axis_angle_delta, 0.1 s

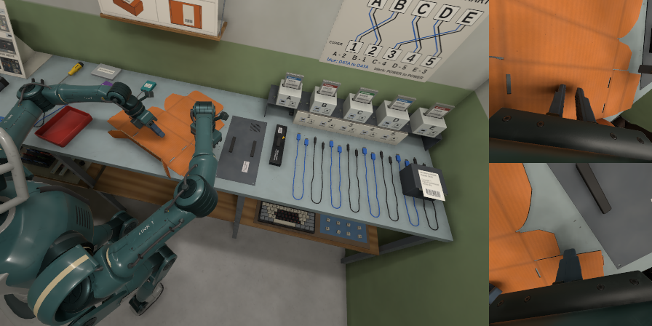R 571 -121 33, 0 2 -100, 1 -100 -2, 0. L 510 83 21, 19 -43 -88, -9 -90 42, 19. Base. Camera 210 -493 779, 46 25 -86, 59 -81 8

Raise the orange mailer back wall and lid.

right position: 0.2 0.0 -2.2; rotation: -0.24 0.04 -0.97 2.1; gripper: 0.1
left position: -0.3 -0.1 -1.2; rotation: 0.23 0.97 -0.12 1.2; gripper: 2.0
base: 0.0 0.0 0.0
